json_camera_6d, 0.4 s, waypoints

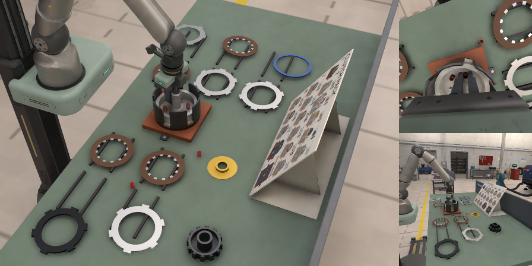R -92 -115 1642, -8 63 77, 58 -60 55, 11. Base. Camera 1178, -1 -69 -73
{"arm": {"position": [-0.092, -0.115, 1.642], "rotation": [-0.809, -0.492, 0.323, 0.583, -0.596, 0.552], "gripper": 0.011}, "base": [0.000, 0.000, 0.000]}

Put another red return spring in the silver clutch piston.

{"arm": {"position": [-0.092, -0.108, 1.649], "rotation": [-0.809, -0.491, 0.323, 0.583, -0.596, 0.552], "gripper": 0.021}, "base": [0.000, 0.000, 0.000]}
